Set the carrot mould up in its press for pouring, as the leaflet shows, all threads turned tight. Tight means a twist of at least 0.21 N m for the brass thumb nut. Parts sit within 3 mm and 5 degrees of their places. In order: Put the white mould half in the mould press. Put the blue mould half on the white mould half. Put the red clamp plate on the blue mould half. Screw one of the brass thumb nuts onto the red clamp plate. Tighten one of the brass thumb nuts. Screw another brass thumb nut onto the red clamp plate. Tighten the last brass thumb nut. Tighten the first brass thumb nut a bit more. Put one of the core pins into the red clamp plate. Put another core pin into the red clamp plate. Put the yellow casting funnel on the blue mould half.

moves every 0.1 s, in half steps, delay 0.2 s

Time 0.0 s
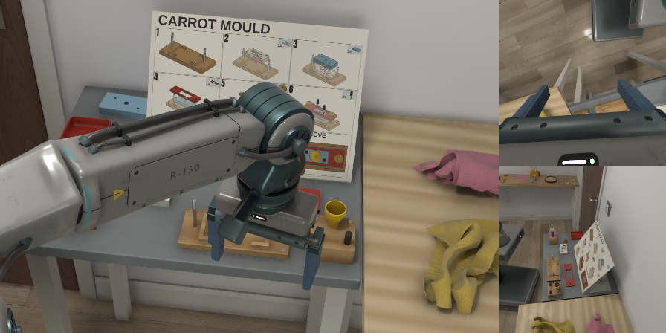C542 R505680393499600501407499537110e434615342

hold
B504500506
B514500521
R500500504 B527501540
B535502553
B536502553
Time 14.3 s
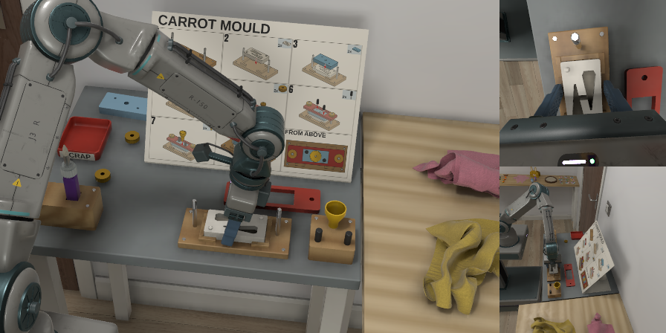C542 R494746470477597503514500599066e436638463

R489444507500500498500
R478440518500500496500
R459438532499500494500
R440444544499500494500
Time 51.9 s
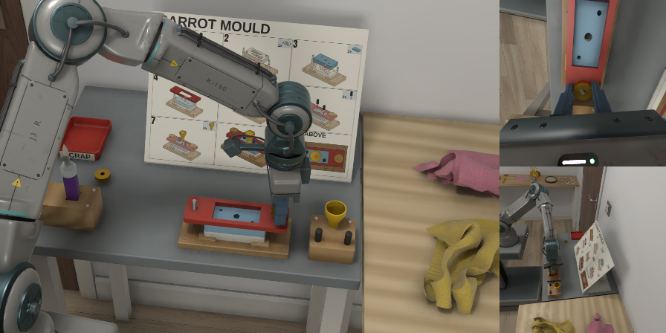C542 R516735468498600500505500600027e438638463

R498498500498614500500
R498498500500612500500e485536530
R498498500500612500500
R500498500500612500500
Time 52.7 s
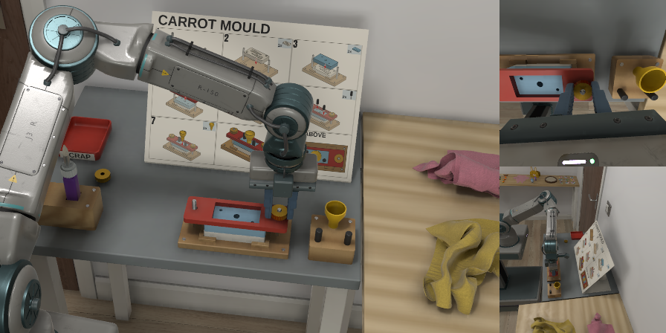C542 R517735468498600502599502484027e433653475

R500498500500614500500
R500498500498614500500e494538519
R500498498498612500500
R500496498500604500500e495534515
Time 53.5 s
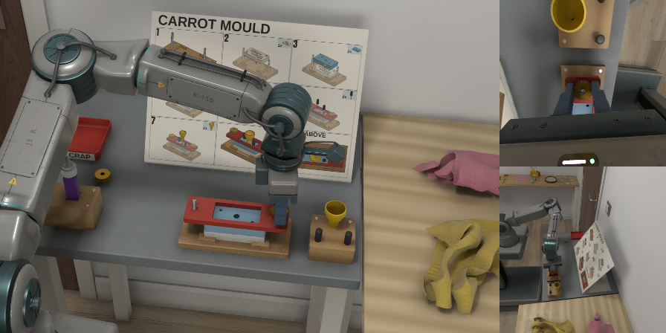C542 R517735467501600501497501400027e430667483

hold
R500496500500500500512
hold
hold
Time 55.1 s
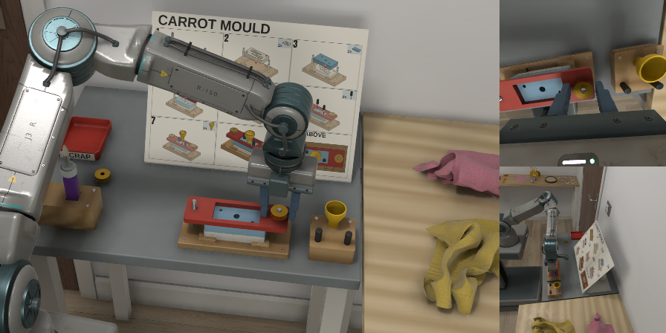C542 R516735467498600502600502500039e432652475

R500498500500386500500
R500498498500388500500
R500500498500388500500e513468473
R500500500498386502500
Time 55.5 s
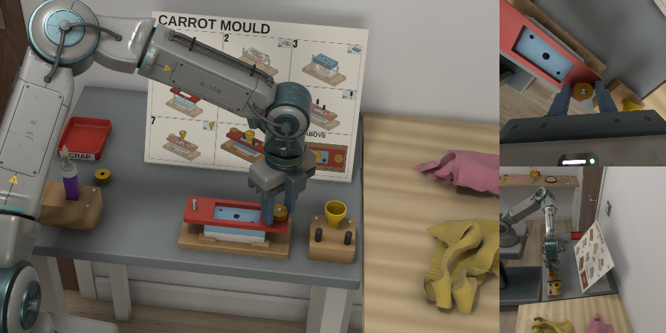C542 R516735467498600501567501575039e435644469

R500500500498386500500
R502500498500388500500e515468468
R500500498500388500500
R500500502500386502500e515474468
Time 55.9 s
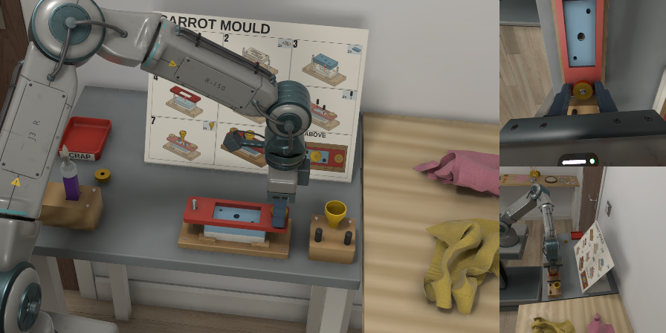C542 R516735467498600499488500599039e438637462

R500498500500386500500
R502500500500388500500
R500500500498388500500
R500500500498386500500e517480468
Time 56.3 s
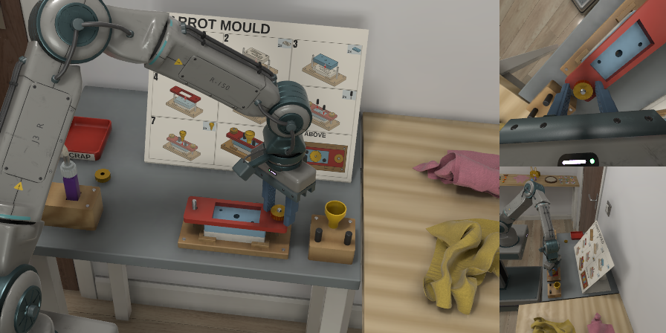C542 R516735467499600499424500565039e440633457

R500500500500386500500
R500500500500388500500
R500500500500388500500e517484468
R500500500500394500461
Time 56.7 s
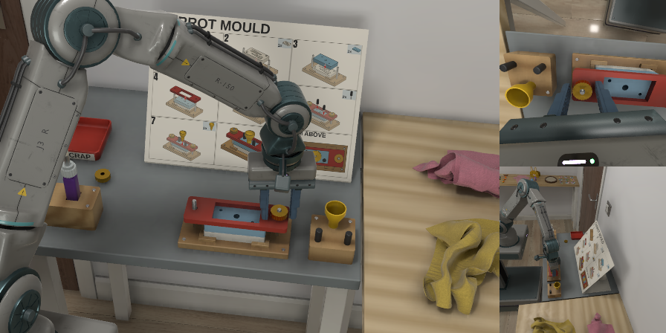C542 R516735468500600499401500487039e444628449

R500500500500432500500
hold
hold
hold
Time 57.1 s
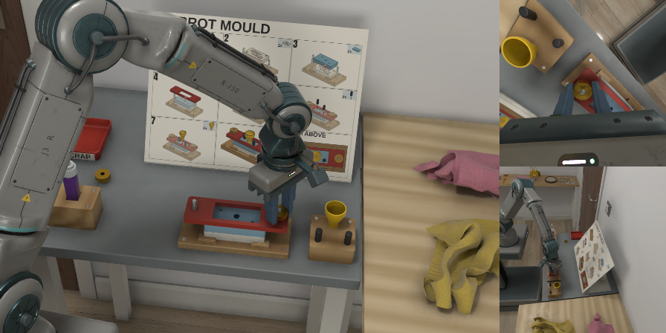C542 R516735468501600500427501432027e448625443

hold
R500500498500548500500
R500500498500594500500
R498500498500612500500e478518538
R498500498500614500500
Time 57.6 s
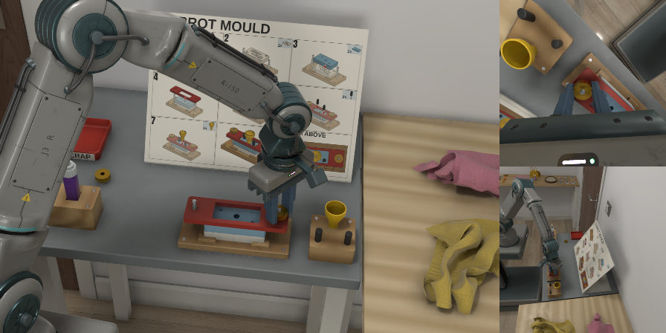C542 R516735468501600500418501442027e447626444

R498498498500614500500
R498498498500614500500
R498498498500614500500e480524538
R498498498500614500500
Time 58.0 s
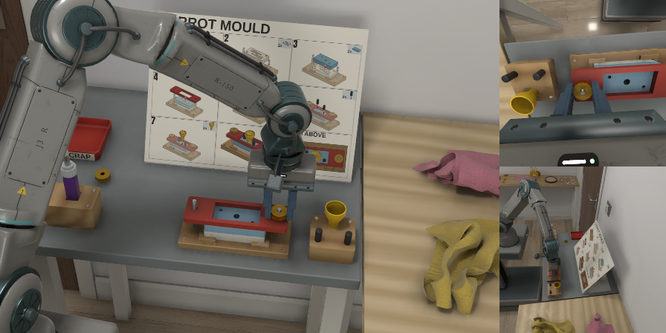C542 R516735468500600499402500522027e443629451

R498498498500614500500
R498498498500614500500e482530538
R498498498500614500500
R498498498500614500500
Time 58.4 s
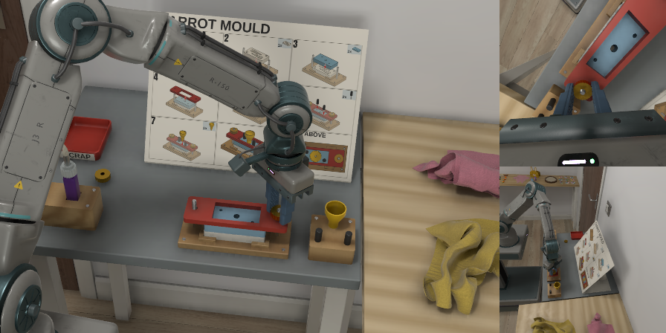C542 R516735468498600499452500588027e439634459

R498498500500614500500e481534534
R498498500500614500500
R498498500500614500500
R498498500500614500500e485536532
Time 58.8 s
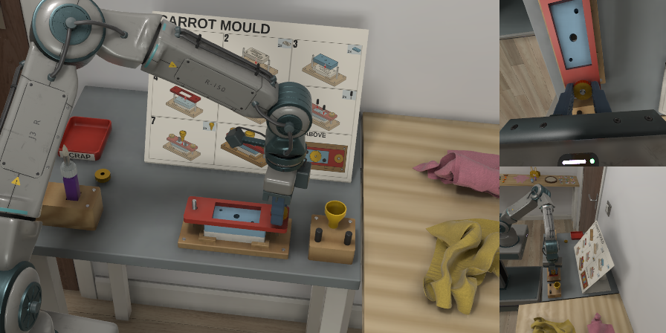C542 R516735468497600500543501590027e436643468

R498498500500614500500
R498498500498614500500
R498498500498614500500e487540527
R500498500500612500500
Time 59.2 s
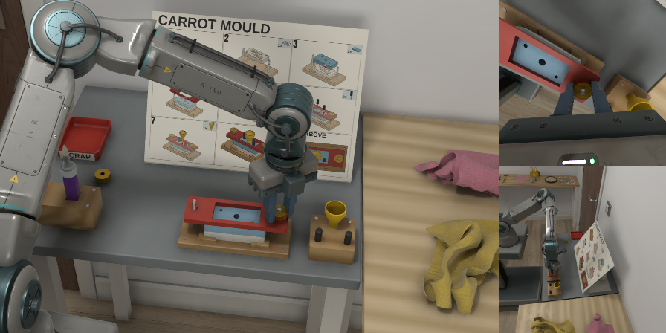C542 R517735468498600502593501537027e434649473

R500498500500612500500
R500498500500614498500e490538521
R500498500500614498500
R500498500500614500500e492540521
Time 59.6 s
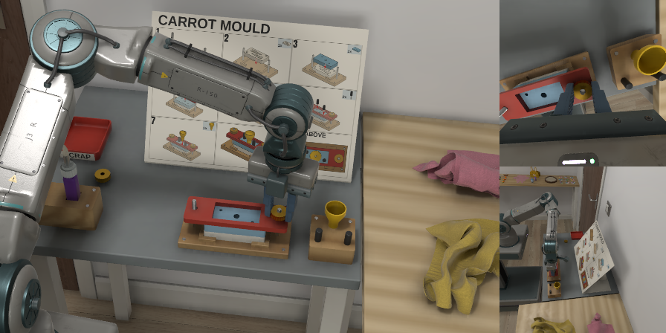C542 R517735467499600502584502446027e431659479

R500498498500614500500
R500498498498606500500
R500498500498566500500
R500498500500524500500
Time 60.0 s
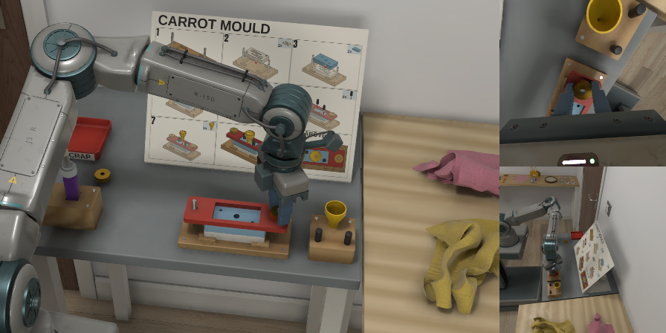C542 R517735467500600502526502403027e430665482

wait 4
R500496500
hold
hold
R500496500500500500512
hold
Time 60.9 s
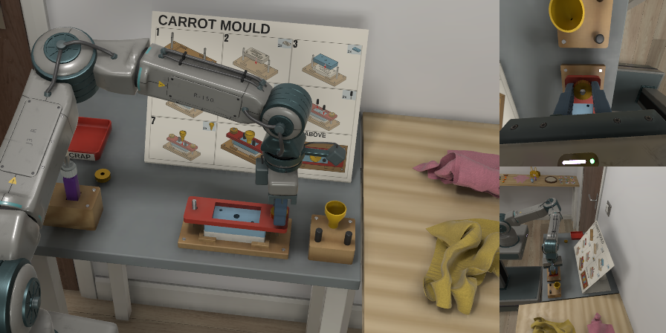C542 R517735467500600501496501400027e430666483

hold
hold
hold
hold
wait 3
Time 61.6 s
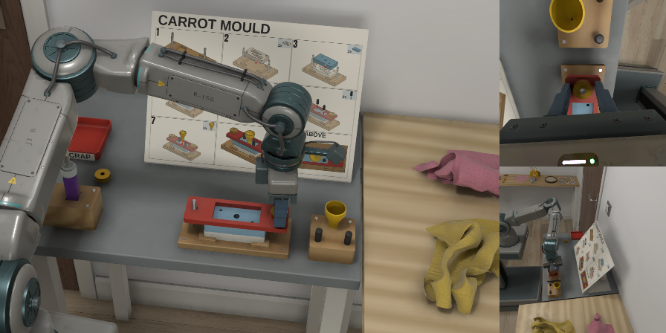C542 R517735467500600501496501400039e430666483

hold
R500482498e496500500
R498464500500498500500
R486456505500488500500
R477460508498472500500
R459470516498452500500
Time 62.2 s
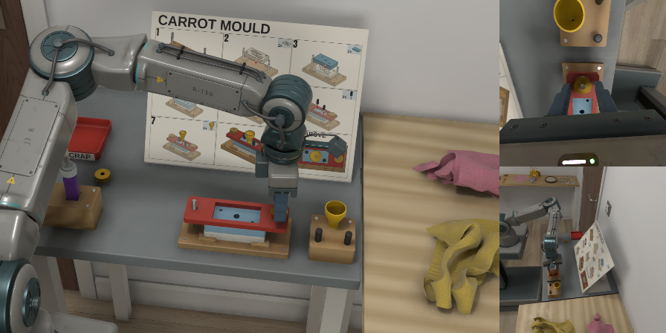C542 R517730467500600502498502400039e430666482

R448482523500438500500e443470492
R438492526500426500500e435472490
R433500529498420500500e432470485
R431504529498418500500e432470481
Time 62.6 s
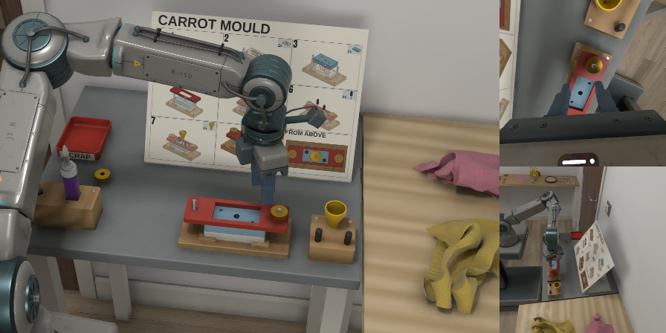C542 R507724471500600501536501407039e421659481

R431508531498416500500e434472478
R431512531498416500500e437472476
R431512531500416500505e441470472
R431512529500416500500e445470469
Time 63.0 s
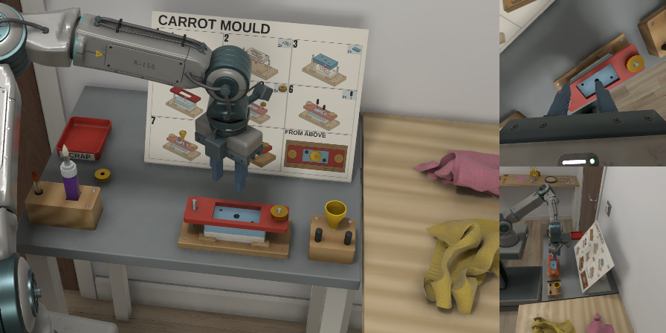C542 R491726479500600500587500452039e403651476

R431512529498416500500e451472469
R431512531498416500500e454472466
R429514531498416500500e458472464
R429514529500418502500e462472464
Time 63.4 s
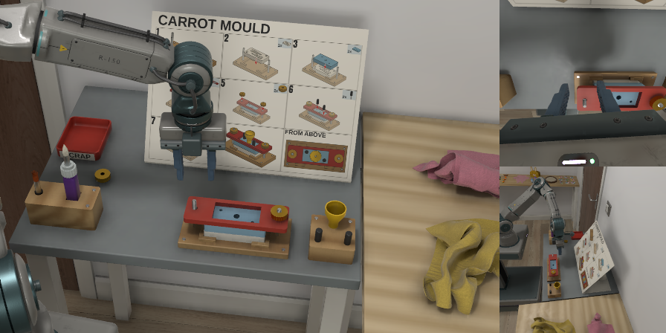C542 R477728485501600500600499505044e394646471

R431512531500418502500
R431512531498416500500
R431512531498416500500
R431514531500418500500e479480468
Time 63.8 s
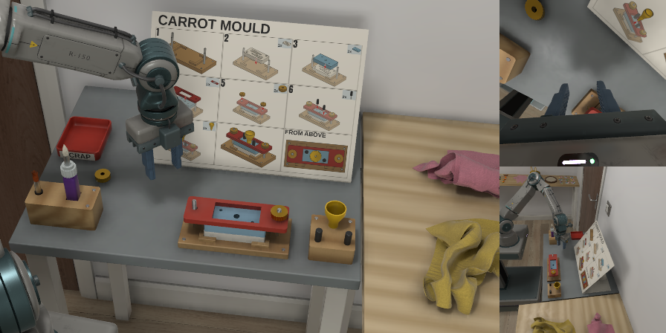C542 R462731492500600500578500562044e386640463

R431514531500418500500e481484472
R431514529498416500500e485484473
R433514529498418500500e492484477
R436514528500424500500e494486480
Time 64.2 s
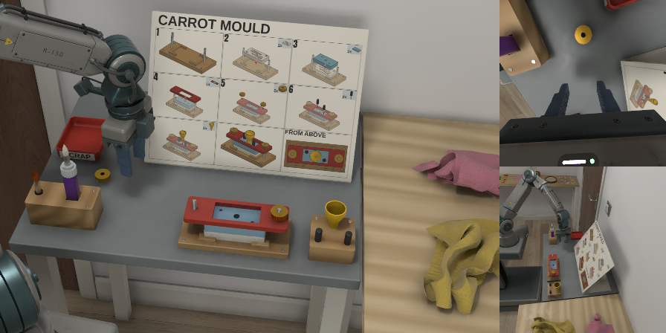C542 R445734499500600500519500598044e380635455

R442512526500430502500e497488486
R456510520500446500500
R471508513500464500500
R485504508500482500500
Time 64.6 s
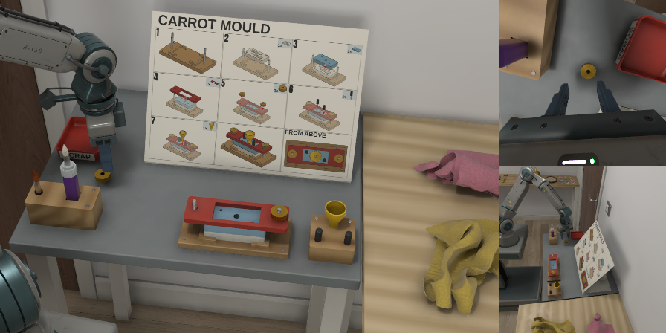C542 R434737504500600500472500596044e379633452

hold
hold
hold
R502512500
R504528500
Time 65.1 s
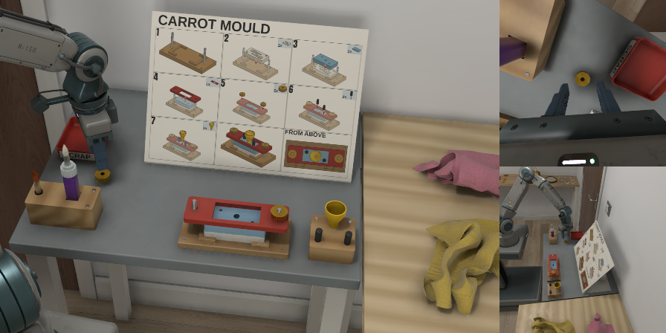C542 R431738506500600500461500592044e379632451

R504538500500500502500
R502540500
R502536500
R500530500
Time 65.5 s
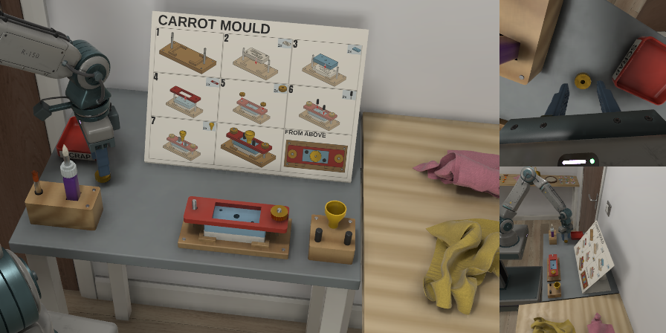C542 R432743506500600500461500592044e380634454

R500522500
R500514500
R500506500
hold
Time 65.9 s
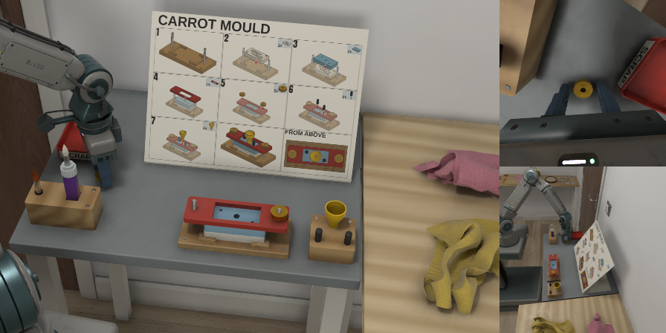C542 R432749505499600500461500592044e381637457

hold
R500500500500500500460
R500500500500500500460
R500500500500500500472
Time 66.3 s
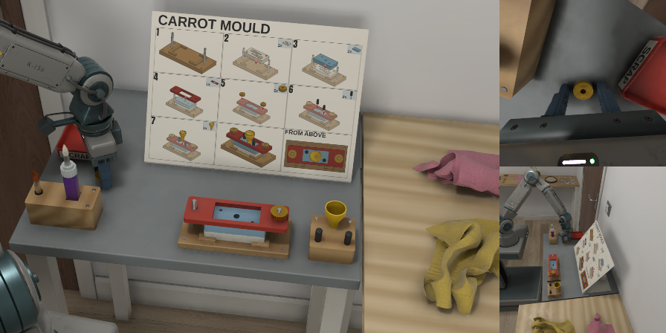C542 R432750505500600500461500592044e381637458

hold
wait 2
R502478498500494500500
R508454495500486500500e502478476
R521434486500464500500
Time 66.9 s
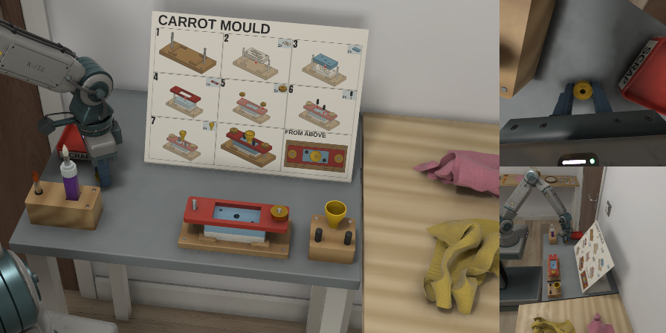C542 R432749505500600500460500592029e381636457

R534428477498440500500
R545436469498424500500
R547450469500418500500
R547464469500416500500e555460464
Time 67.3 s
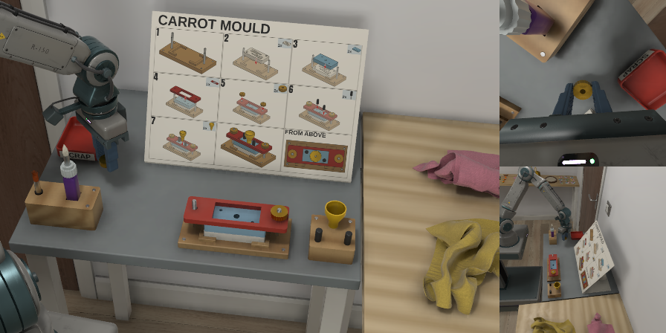C542 R437736502499600500433500574029e385629450

R549472467500414498500e551468469
R547478467498414498500e551472471
R549482467498414500500e553476471
R549484467500414500500e550480473
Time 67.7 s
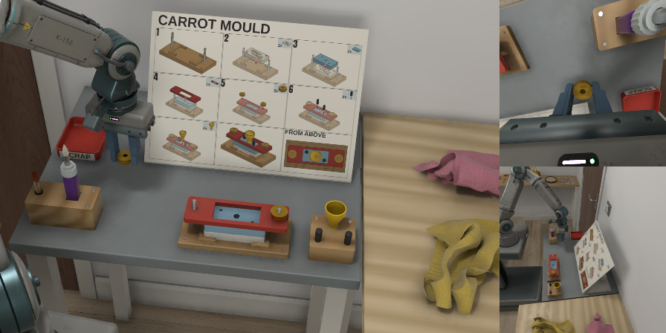C542 R447728495499600500402499519029e398620442

R549486467500414500500
R547486467500414498500
R547486467500414498500
R547486467498414500500
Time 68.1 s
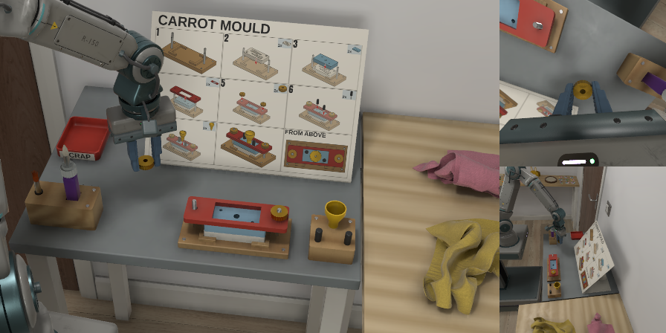C542 R458725487499600500414500450029e411614434

R549488467498414500500
R549488467500414500500
R547488465500414500500e524494482
R543488468500418500500
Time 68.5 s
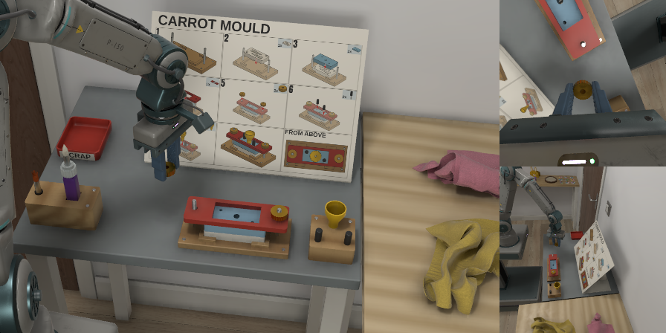C542 R469722480499600500461500408029e419612428

R540492474500428498500
R530494479500448498500
R519496486500466500500
R509496493500480500500
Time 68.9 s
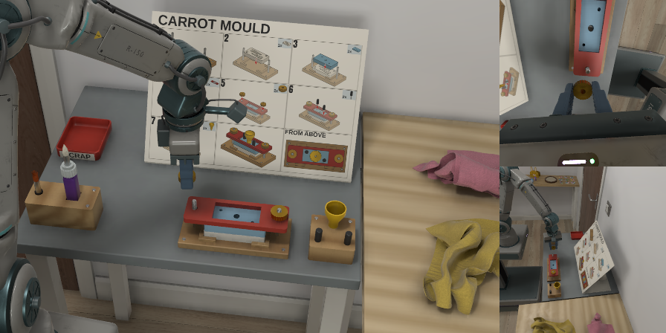C542 R477720474499600500512500401029e423611425

R506498497500490500500
R502498498500496500500
R500500500500498500500
hold
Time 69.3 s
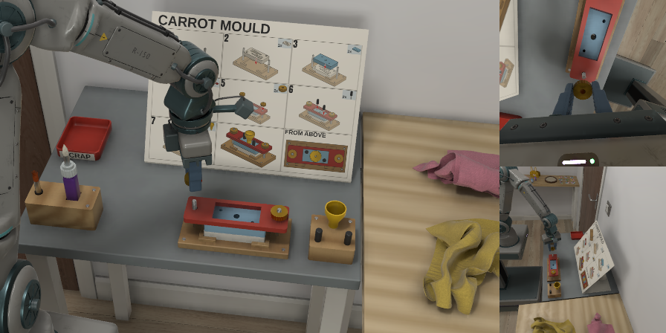C542 R478720473499600500522501402029e424611425

hold
R500516498
R500532496500500502500
R502540498
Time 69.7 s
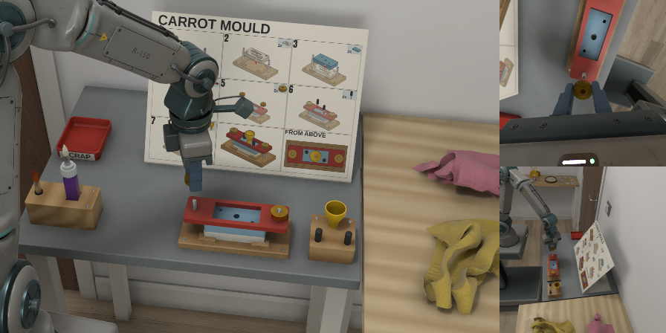C542 R478720473499600501522501402029e424611425

R502538498
R500532498
R500524500
R500520500
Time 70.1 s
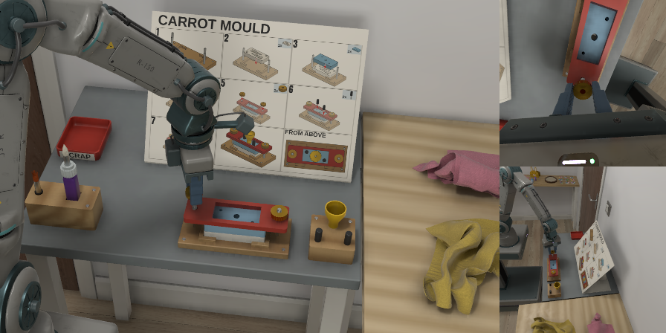C542 R478728472498600500522501402029e426613429

R500518500
R500516500
R500514500
hold
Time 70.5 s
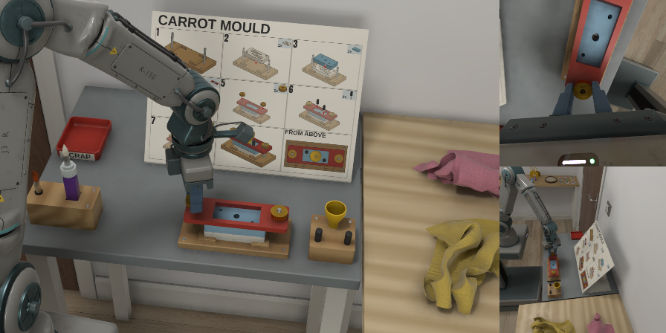C542 R478733472498600501522501402029e427614433

hold
R500502500500548500500e487506515
R498502498500596500500
R498502498500614500500
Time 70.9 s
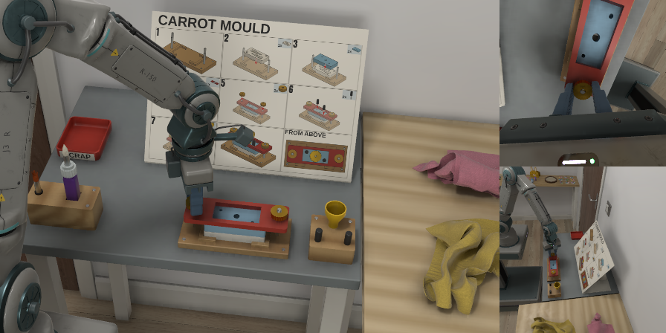C542 R478734472498600501518501402029e428615434

R500502498500616502500e475510527
R500502498500616502500
R498502498500616500500
R498502498500616502500e469516529
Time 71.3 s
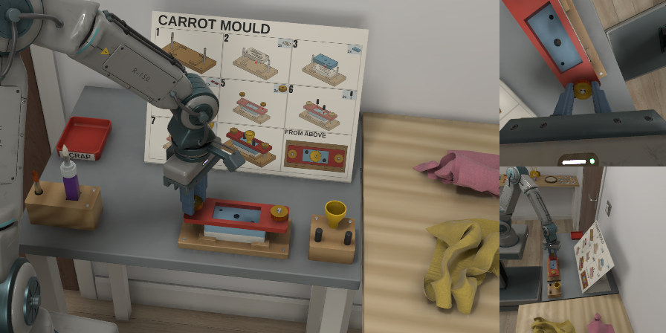C542 R478734472499600501439500421027e423616438

R498502498500618502500
R498502498498618502500
R498502498498616502500e462526540
R496500498500616502500
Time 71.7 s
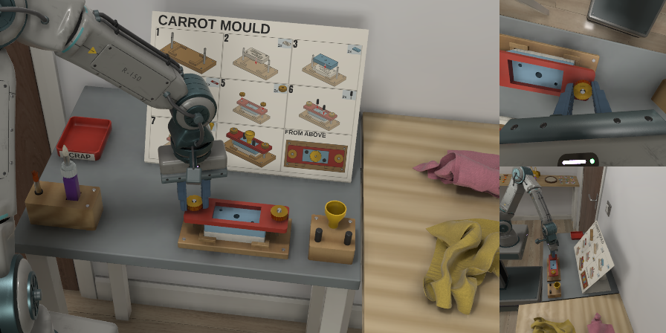C542 R479734472499600501400499505027e415620446

R496500498500616500500e458534544
R496500498500616502500
R496500498500618502500
R496500498500618502500e460548546
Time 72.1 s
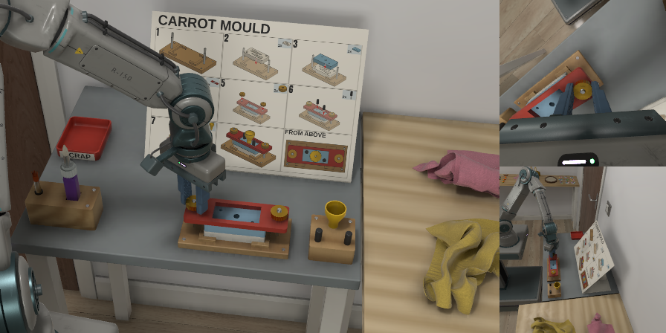C542 R479734472500600501430499572027e408625452

R494500499500616502500
R494500499500616502500
R494500501500616502500e470552543
R494500501500616502500
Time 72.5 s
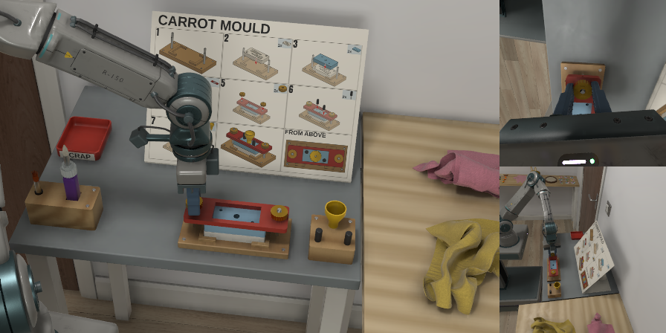C542 R479734472500600501509499600027e401634462

R494500501500616502500
R494500501500618502500e479556534
R494500501500618502500
R494500501500616502500
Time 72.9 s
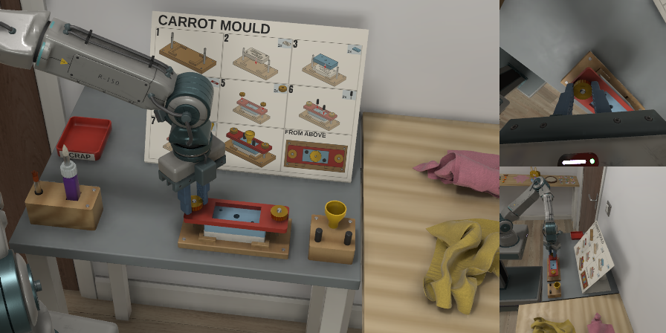C542 R479734472500600500587500549027e395648472

R494500501500616502500e487552527
R492500501500616502500
R492500501500616502500
R492500501500616502500e494548521
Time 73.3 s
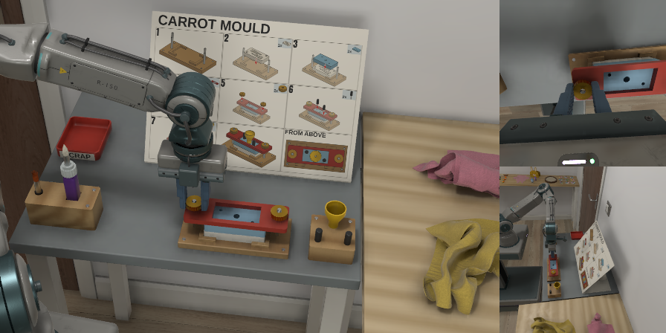C542 R479734472499600500597501476027e393656477

R492500501500618502500e494550521
R492500501500618500500e496546517
R492500501500608500500e495538513
R492500501500568502500e499524508
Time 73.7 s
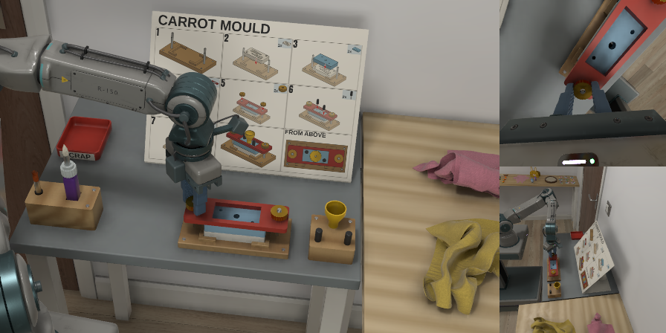C542 R479734472499600500545501411027e392667481

R492500501500526502500
hold
hold
R492500501500500502512
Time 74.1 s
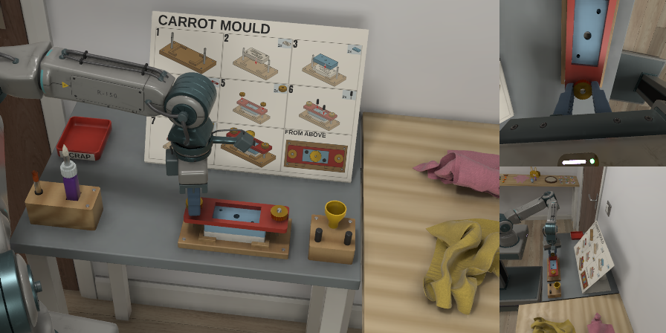C542 R479734472499600500505500400027e392672483

hold
hold
hold
R502500500500492502500
